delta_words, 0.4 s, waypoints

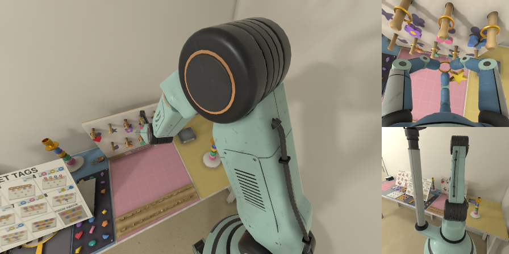R -206 535 460, -41 68 60, 91 33 25, 21, tips 0 -19 132, 16 9 132, -16 9 132. Base. Head -25 47. Camera 1562, 0 73 68, 100 0 0

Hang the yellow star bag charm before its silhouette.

R left 79 up 19 near 27 tipaway 4 cw 13 tipleft 24 close 15t500502499i497497498m504498498 B500500500
